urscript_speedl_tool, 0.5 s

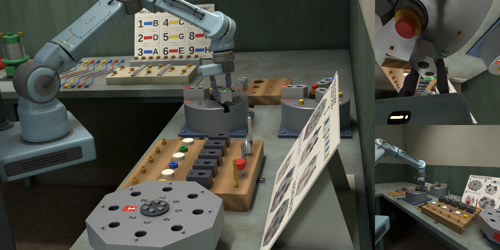R 80 488 1612, 5 98 -17, 96 0 28, 35. Base. Camera 622, -3 35 94, 100 9 0

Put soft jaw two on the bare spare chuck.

speedl(in_tool([0.005, -0.003, 0.015, 0.00, 0.02, 0.02]), a=5)
rq_move(255)
set_base([0.000, 0.000, 0.000])
